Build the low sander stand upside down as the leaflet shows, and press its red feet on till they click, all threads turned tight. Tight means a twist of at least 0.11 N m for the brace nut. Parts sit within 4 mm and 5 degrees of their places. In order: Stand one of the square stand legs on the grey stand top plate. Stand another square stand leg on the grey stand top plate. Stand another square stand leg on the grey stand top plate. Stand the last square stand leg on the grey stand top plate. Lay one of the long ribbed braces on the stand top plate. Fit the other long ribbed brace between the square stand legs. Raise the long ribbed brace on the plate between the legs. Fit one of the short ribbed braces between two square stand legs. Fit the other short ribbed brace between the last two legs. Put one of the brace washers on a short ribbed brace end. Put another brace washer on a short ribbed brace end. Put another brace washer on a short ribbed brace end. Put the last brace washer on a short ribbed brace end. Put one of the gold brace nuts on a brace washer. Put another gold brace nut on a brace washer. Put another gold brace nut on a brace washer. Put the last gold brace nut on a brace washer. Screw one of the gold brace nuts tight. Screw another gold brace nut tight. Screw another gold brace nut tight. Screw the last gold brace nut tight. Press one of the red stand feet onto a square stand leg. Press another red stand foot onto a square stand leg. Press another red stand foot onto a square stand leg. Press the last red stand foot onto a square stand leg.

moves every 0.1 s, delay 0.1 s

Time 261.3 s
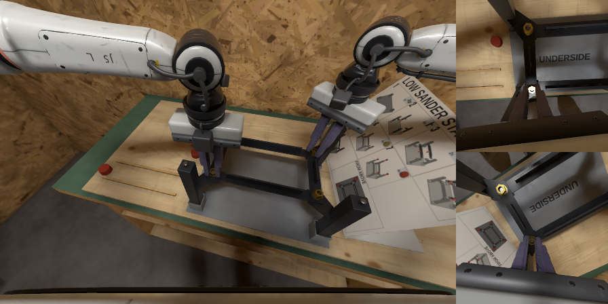C550 R563588326500600500439500579016e618516276 L492588309500600500599500484016e419510298 E500550

R500501500500557499500 L500500500500557500500
R500501500500557500500 L500500500500557500500e498506501
R501501500500557500500 L500500500500557500500
R501501500500557500500 L500500500500557500500
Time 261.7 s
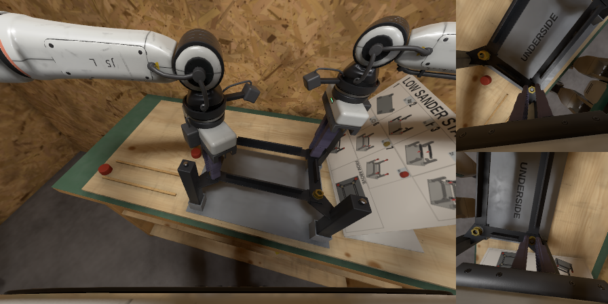C550 R563588326500600499532500595016e618514276 L492588309500600500542500409016e418514298 E500550

R500501500500556499500e498494500 L500500500500557500500
R500501500500556499500 L500500501500557500500
R501501501500557500500 L500501501500557500500e499505501
R501501501501557500500 L500501500500556500500
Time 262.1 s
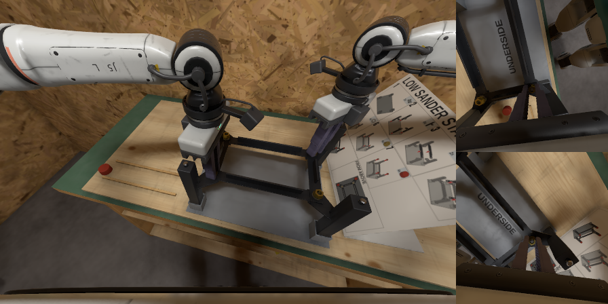C550 R562588326500600499593500537016e617512276 L492588309500600500457500410016e418518299 E500550

R501501500500557499500e498492499 L500501500500556500500
R501501500500557499500 L500501500500557500500
R501501501500557499500 L500501500500557500500
R501501500500557499500 L500501500500557500500
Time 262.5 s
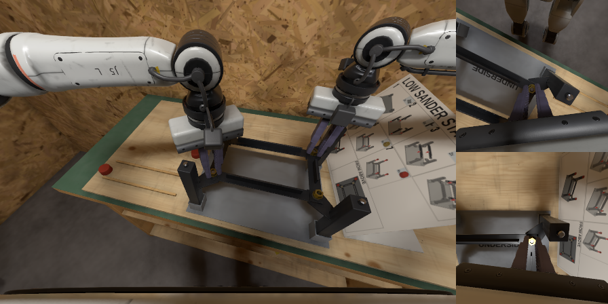C550 R563588326500600500588500452016e617509275 L492588309500600500403500474016e418520300 E500550

R501501500500557499500 L500501500500557500500e499502500
R501501500500557499500e496491500 L500501500500557500500
R501501500500557499500 L500501500500557500500
R501501500499556499500 L500501500500557500500
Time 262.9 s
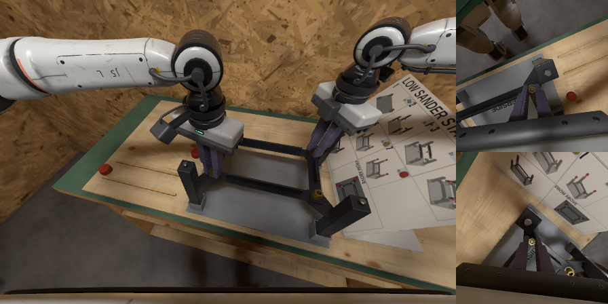C550 R562588326500600500519500402016e616507275 L492588309500600500418500558016e417522300 E500550

R501501500499552499500 L500501500500553500500
R501501500500533499500 L500501500500532500500
L500501500500511500500
hold
